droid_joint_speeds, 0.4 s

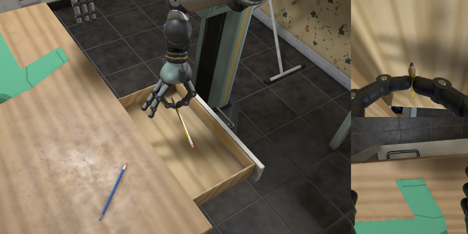R joints 137 -15 -133 55 -77 68 58, 577 35 1032, 0 0 -100, 0 100 0, 126, tips 0 -75 145, 23 74 147, 0 74 147, -23 74 147. L joints -22 132 21 125 -72 6 131, 458 441 883, 18 36 -92, -96 26 -9, 0, tips 0 13 129, 23 -90 139, 0 -5 132, -23 -82 143. Torso joints 548. Camera 936 1043 1709, -42 -52 -75, -83 55 8

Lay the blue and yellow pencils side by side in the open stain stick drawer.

[0.01, 0.00, 0.00, 0.00, 0.00, 0.00, 0.00, 0.00, 0.000, 0.000, 0.000, 0.000, 0.000, 0.000, 0.000, 0.000, 0.000, 0.000, 0.000, 0.000, -0.64, 0.00, 0.10, -0.04, 0.15, -0.49, 0.82, 1.00, 0.000, 0.000, 0.000, 0.000, 0.000, 0.000, 0.000, 0.000, 0.000, 0.000, 0.000, 0.000, -0.002]
